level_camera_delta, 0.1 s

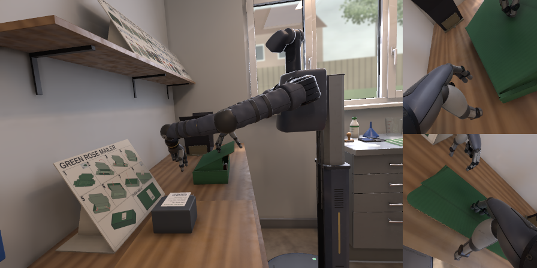R 133 250 1259, 15 99 -2, -98 15 15, 96, tips 15 -12 123, 21 106 124, 4 107 125, -12 106 122, -27 103 103. L -117 306 1172, 11 99 -2, -7 -1 -100, 70, tips 15 -4 125, 24 -89 125, 6 -89 125, -10 -40 66, -21 -40 59. Base. Camera 393, -1 13 99, 100 8 0

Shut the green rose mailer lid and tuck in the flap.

R500501500500500500500t500500500i500500500m501499500r500500500l500502499 L514508550500501501499t500500500i500500500m500500500r500500500l500500500 B500500500
